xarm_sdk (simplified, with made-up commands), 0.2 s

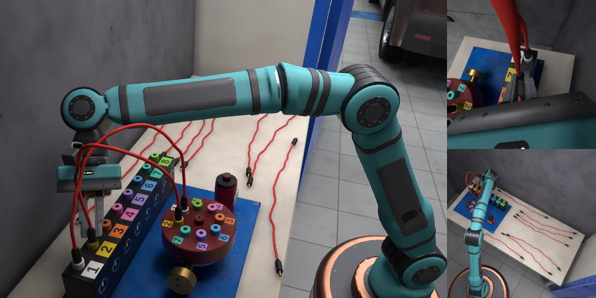R 855 334 147, -17 62 -77, 96 29 1, 14. Base. Camera 599 834 704, 4 -83 -56, -99 -10 7
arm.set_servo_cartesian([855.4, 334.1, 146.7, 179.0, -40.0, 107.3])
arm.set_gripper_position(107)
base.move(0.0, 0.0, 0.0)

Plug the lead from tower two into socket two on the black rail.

arm.set_servo_cartesian([854.1, 335.4, 132.0, 179.9, -38.0, 106.8])
arm.set_gripper_position(0)
base.move(-0.2, -0.1, 0.0)
